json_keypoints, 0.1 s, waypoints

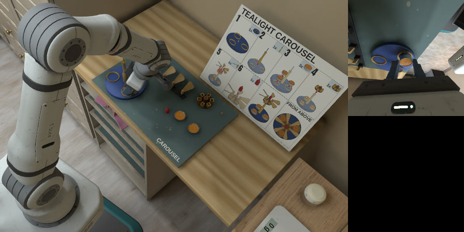R 483 41 66, -10 43 -90, -97 -22 0, 37. Camera 3 -403 938, 46 25 -85, 56 -83 7
{"arm": {"points": [494.5, -10.9, 174.0, 510.2, 47.1, 66.3, 454.9, 34.4, 66.4]}}

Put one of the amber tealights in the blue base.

{"arm": {"points": [496.4, -4.2, 171.3, 510.6, 54.0, 64.0, 458.9, 42.1, 63.8]}}
